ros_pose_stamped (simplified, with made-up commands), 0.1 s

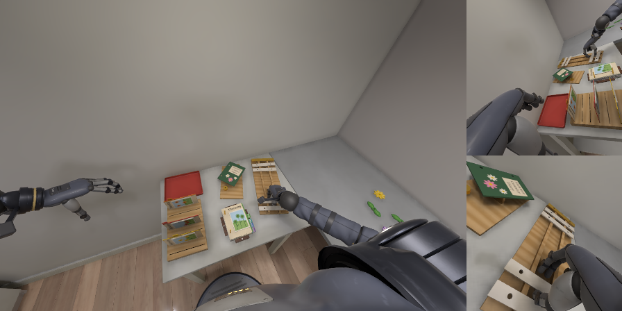R 418 -328 29, 0 0 -100, 95 -30 0, 28, tips 15 26 124, 24 69 125, 6 68 125, -10 40 66, -21 39 60. L 484 314 281, 0 -24 -97, -51 84 -21, 96, tips 15 12 123, 21 -106 124, 4 -106 125, -13 -107 122, -28 -104 102. Base. Camera 126 -25 772, 64 -21 -74, -31 -95 0
right_pose: {position: {x: 0.4184, y: -0.3278, z: 0.0292}, orientation: {x: -0.807, y: -0.590, z: 0.000, w: 0.002}}
right_gripper: {position: 0.0278}
right_thumb: {thumb_x: 0.0146, thumb_y: 0.0256, thumb_z: 0.1243}
right_index: {index_x: 0.0238, index_y: 0.0687, index_z: 0.1253}
right_middle: {middle_x: 0.0062, middle_y: 0.0683, middle_z: 0.1251}
right_ring: {ring_x: -0.0097, ring_y: 0.0405, ring_z: 0.0661}
right_little: {little_x: -0.0212, little_y: 0.0389, little_z: 0.0599}
left_pose: {position: {x: 0.4844, y: 0.3143, z: 0.2812}, orientation: {x: 0.260, y: -0.958, z: 0.119, w: 0.032}}
left_gripper: {position: 0.0960}
left_thumb: {thumb_x: 0.0151, thumb_y: 0.0120, thumb_z: 0.1231}
left_index: {index_x: 0.0211, index_y: -0.1057, index_z: 0.1242}
left_middle: {middle_x: 0.0040, middle_y: -0.1062, middle_z: 0.1253}
left_ring: {ring_x: -0.0125, ring_y: -0.1069, ring_z: 0.1215}
left_little: {little_x: -0.0281, little_y: -0.1044, little_z: 0.1022}
base: {forward: 0.0000, left: 0.0000, turn_left: 0.000}

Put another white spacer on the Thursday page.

right_pose: {position: {x: 0.4192, y: -0.3282, z: 0.0276}, orientation: {x: -0.808, y: -0.590, z: 0.000, w: 0.002}}
right_gripper: {position: 0.0281}
right_thumb: {thumb_x: 0.0148, thumb_y: 0.0255, thumb_z: 0.1243}
right_middle: {middle_x: 0.0061, middle_y: 0.0682, middle_z: 0.1251}
right_ring: {ring_x: -0.0097, ring_y: 0.0404, ring_z: 0.0659}
right_little: {little_x: -0.0210, little_y: 0.0389, little_z: 0.0600}
left_pose: {position: {x: 0.4844, y: 0.3144, z: 0.2812}, orientation: {x: 0.260, y: -0.958, z: 0.119, w: 0.032}}
